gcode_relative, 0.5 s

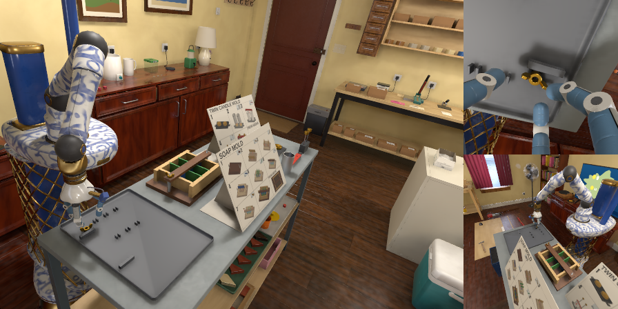R 452 -213 896, 1 0 -100, -23 -97 0, 38, tips 0 -50 147, 14 8 147, -13 8 147. Base. Camera 1133 -594 1549, -40 79 -47, 85 51 13

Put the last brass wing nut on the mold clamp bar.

G91 G1 X0.2 Y0.1 Z-11.6 A0.0 B0.0 C0.0 S38.8
